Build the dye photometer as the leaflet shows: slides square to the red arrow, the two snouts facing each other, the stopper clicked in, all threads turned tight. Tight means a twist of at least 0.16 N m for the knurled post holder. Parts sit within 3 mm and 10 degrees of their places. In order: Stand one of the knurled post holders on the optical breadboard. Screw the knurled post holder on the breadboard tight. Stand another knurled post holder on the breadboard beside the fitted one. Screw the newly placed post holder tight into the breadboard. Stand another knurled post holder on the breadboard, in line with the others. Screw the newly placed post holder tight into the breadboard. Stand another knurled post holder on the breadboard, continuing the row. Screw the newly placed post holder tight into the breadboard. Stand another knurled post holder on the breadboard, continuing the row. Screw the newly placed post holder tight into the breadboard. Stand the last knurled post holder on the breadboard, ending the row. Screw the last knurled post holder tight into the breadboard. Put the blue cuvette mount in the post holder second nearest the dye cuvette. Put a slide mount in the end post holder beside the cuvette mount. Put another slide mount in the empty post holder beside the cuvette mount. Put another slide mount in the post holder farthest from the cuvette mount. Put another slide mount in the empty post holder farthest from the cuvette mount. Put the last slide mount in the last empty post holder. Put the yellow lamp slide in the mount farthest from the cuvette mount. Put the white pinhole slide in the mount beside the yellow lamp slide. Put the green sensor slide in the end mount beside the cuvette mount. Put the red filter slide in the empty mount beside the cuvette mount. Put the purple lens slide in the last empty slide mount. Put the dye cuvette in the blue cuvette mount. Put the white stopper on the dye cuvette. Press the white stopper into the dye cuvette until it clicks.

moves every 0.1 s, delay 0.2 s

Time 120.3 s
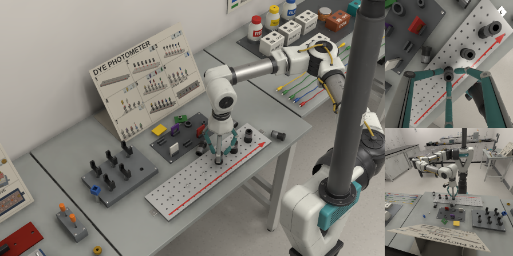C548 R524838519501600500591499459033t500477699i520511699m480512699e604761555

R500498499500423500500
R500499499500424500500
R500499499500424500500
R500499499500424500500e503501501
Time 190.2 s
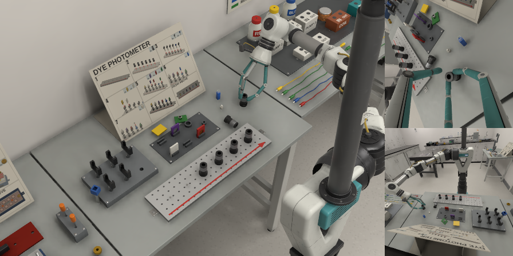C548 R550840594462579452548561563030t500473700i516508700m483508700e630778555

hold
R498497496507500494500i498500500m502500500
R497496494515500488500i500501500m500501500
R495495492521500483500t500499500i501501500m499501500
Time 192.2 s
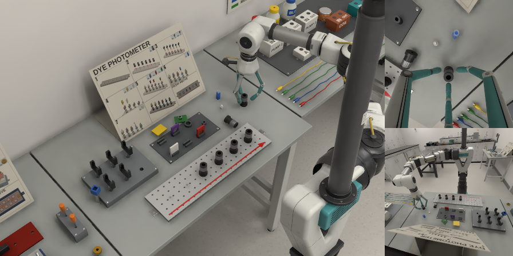C548 R551842595500600500561500579046t500471700i526514700m474514700e632763556

R500498498t500505500i494497500m506498500
Rt500505500m506497500
Rt500505500i495497500m505497500
Rt500505500i495497500m505497500
Rt500505500i495497500m505497500
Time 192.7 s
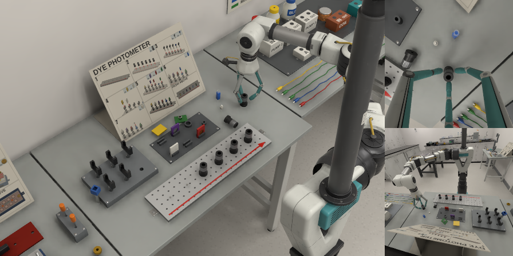C548 R551842595500600500561500579034t500476700i520511700m480512700e632763556

Rt500505500i495497500m505497500
Rt500505500i495497500m505497500
Rt500501500i499499500m501499500
Rt500505498i492496497m508495497
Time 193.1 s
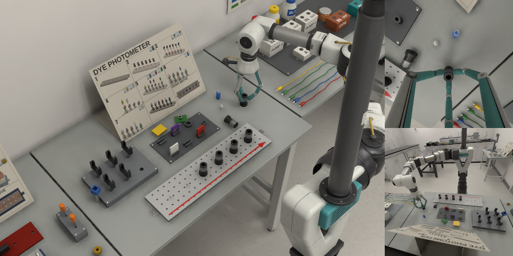C548 R551842595500600500561500579022t500482700i515508700m486509700e632763556

Rt500510496i486492494m514492494
Rt500515495i481489492m519489492
hold
hold
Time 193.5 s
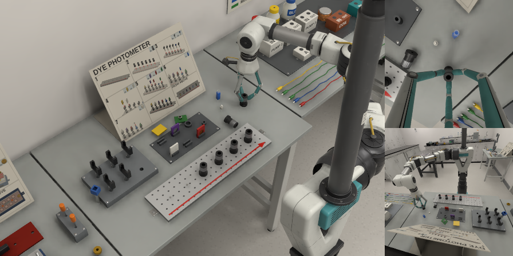C548 R551842595500600500561500579019t500483699i513508700m487508700e632763556

Rm517489493
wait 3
R499481497500499500500
R497467493500496500500
R488462478500485500500
R478470459500473500500
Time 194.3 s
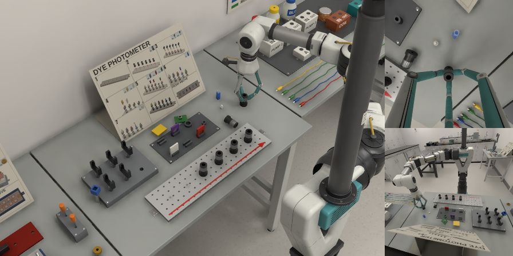C548 R551840595500600500561500579019t500484699i513508700m487508700e632762556

R470479445500463500500
R466485438500458500500
R465488436500455500500
R465489435500455500500e475495502
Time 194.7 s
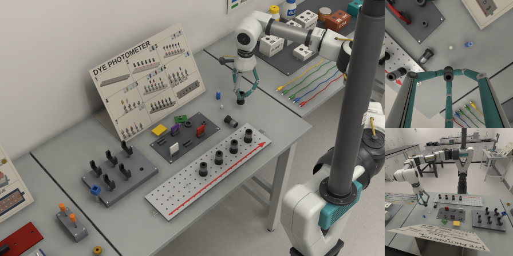C548 R544831583500600500537500593019t500484699i513508700m487508700e629759556

R465489435499455500500e474493501
R465489435499455500500
R465489435499455500500
R465489435500455500500t500513496i483488493m517488493
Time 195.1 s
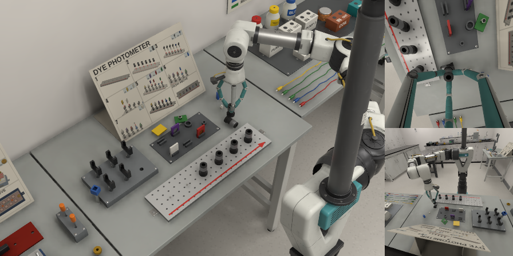C548 R533828563500600501488499599019t500484699i513508700m487508700e621757556

R465489435500455500500
R465489435500455500500
R465489435499456500500
R465489436499456500500
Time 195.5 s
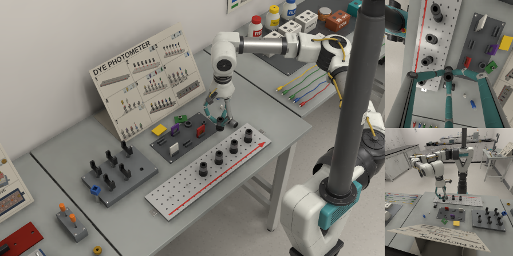C548 R522825543500600501442499582019t500483699i513507700m487508700e608756556

R465489436499456500500
R465489435499455500500e449494486
R465489435500455500500
R465491435500455501500
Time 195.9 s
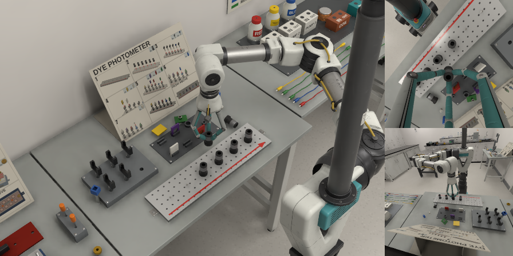C548 R511821523500600500411500545019t500483699i513507700m487508700e592755552

R467496438500457501500
R470503443499461501500
R478517458500472500500
R486530474500483500500
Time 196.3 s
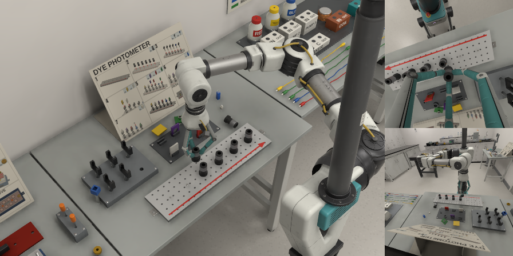C548 R501819503500600500400500498019t500483699i513507700m487508700e576753546

R494539487500492500500
R498541495
R500530498
hold
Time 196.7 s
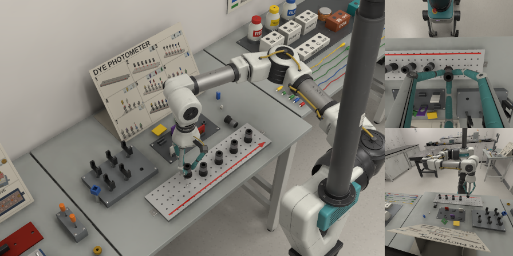C548 R496829495500600500402500478019t500483699i513507700m487508700e570759543

hold
hold
R500500498
Rm516488493
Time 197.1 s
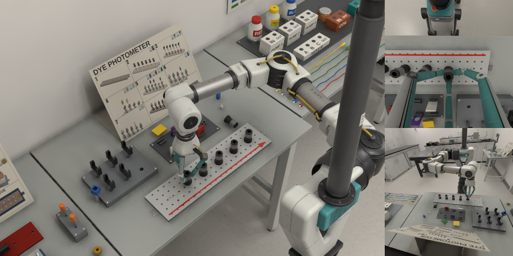C548 R496835495500600500402500478019t500483699i513507700m487508700e571762543

hold
hold
R500500498501498500500
R500501498501496501500
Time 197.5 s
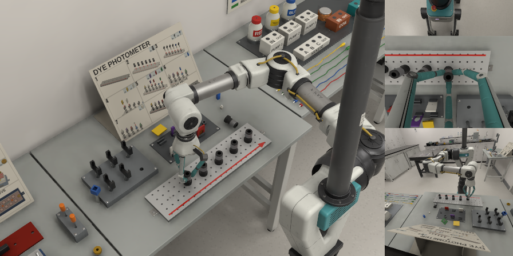C548 R496835494500600500402500478019t500483699i513507700m487507700e570762543

R500502498501495501500
R499503498501495501500
R500504498500496501500
R499505498
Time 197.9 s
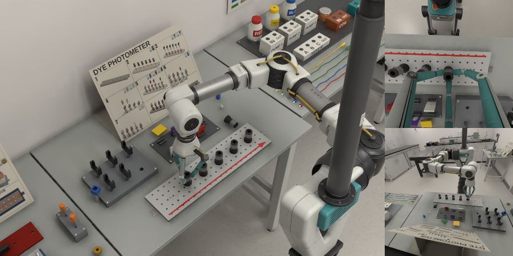C548 R496836494499600500404499474019t500483699i513507700m487507700e570762543

R500506498
R500506498
Ri484488493
R500502499
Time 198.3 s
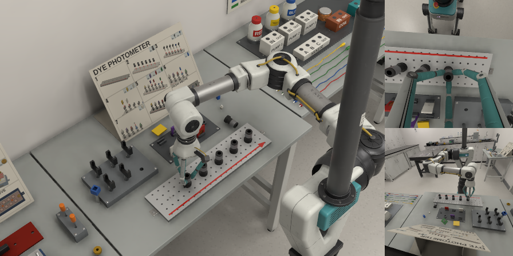C548 R496838494498600500404499472019t500483699i513507700m487507700e571763543

hold
hold
R500501499500522499500
R500501499500544499500
R500500499500562499500e500498500
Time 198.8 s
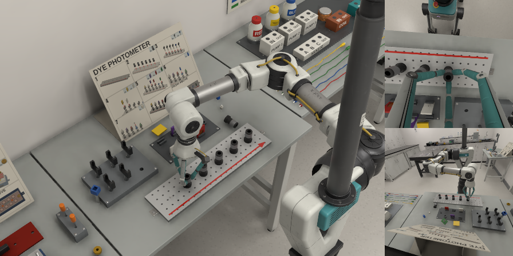C548 R496838494498600500404498472019t500483699i513507700m487507700e571763543

R500500499500569499500
R500500498500572500500
R500501498500572500500m515487493
R501501498500573500500
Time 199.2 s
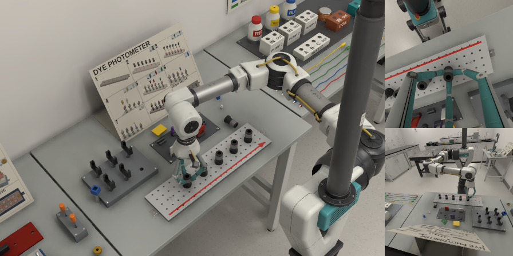C548 R496838494500600500406499533019t500483699i513507700m487508699e570763543

R500500498500573500500
R500500497500573500500
R500500497500573500500
R500500497500572500500
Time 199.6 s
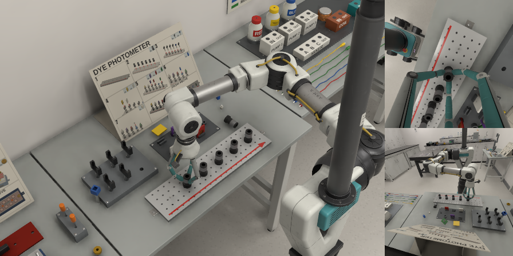C548 R496838494500600500457499590019t500483699i513507700m487508699e570763543

R500500497500572500500e500499500
R499500497500573500500
R499500497500573500500
R499500497500573500500
